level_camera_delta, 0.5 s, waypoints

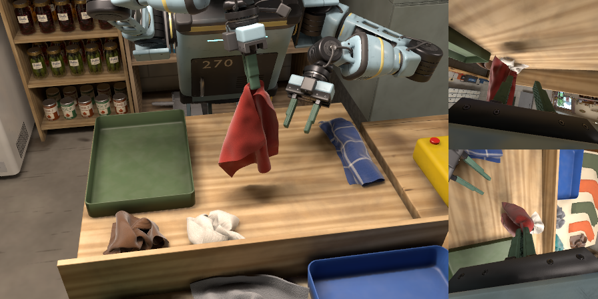R 55 507 866, 17 94 -29, 28 -33 -90, 3. L 172 684 958, -38 58 -72, 89 1 -46, 43. Base. Camera 832, -1 62 78, 100 1 0

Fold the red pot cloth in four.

R500500500500500500501 L495500491500514500497 B500500500
